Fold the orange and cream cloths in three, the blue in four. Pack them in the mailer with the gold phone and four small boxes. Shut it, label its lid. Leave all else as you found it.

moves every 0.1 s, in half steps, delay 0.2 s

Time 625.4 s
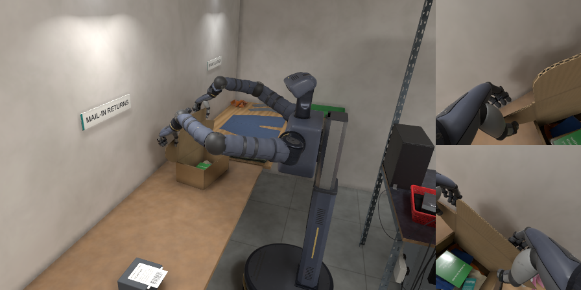C524 R481647676501600500408501539049t515514625i521577626m504579626r488580622l472582609e564618718 L443673630509597523592501461046t514481624i521421626m504420625r488420622l473418609e503631541

R474498511500508500500i500502500 L492518478490508508500
R474496511500508502500 L492518478490508508500
R474496511500508502500 L492518476490506508500
R474496509500506500500 L494518476490506508500e502496492
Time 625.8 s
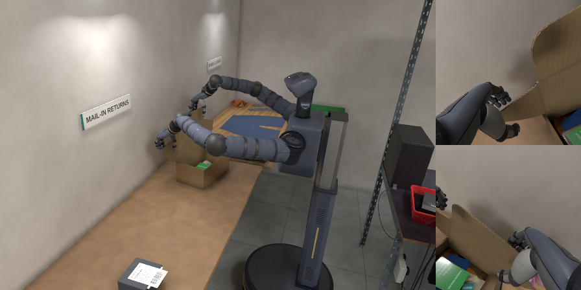C524 R475645679501600500411501545050t515514625i521578626m504579626r488580622l472582609e560617714 L440676624503599514590504456050t515485624i521421626m504420625r488420622l473418609e504632538

R480498506500504500500 L496512482492506506500
R490498504 L498504492
hold
hold
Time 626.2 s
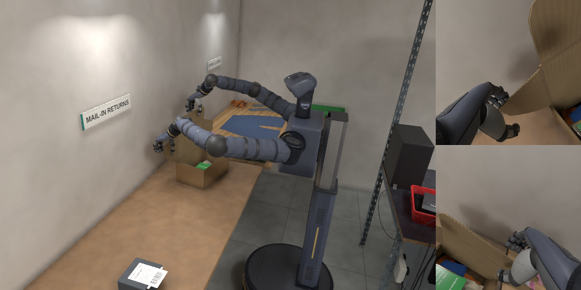C524 R470645680501600500412501548050t515514625i521579626m504579626r488580622l472582609e558617711 L439679620499600509588505452050t515485624i521421626m504420625r488420622l473418609e504632536

R502500500
Rt500503500i500498500m500499500r500497500l500498500
R498500500t501507499i500496499m500498499
R496498502500502500500t500501500i500499500m500499500r499496500l500496500
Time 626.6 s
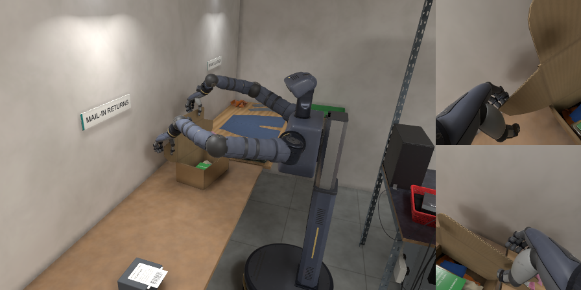C524 R470645680501600500412501548050t515514625i521579626m504579626r488580622l472582609e558617711 L439679620499600509588505452050t515485624i521421626m504420625r488420622l473418609e504632536

R496498502t500505499i500497499m500497499 L502500500
R496500502t500502500i500497500m500497500r500497500l500496500
R496500502t500501500i500499500m500499500r500497500
Rt500504500i500498500m500499500r500495500l500496500 L502500500
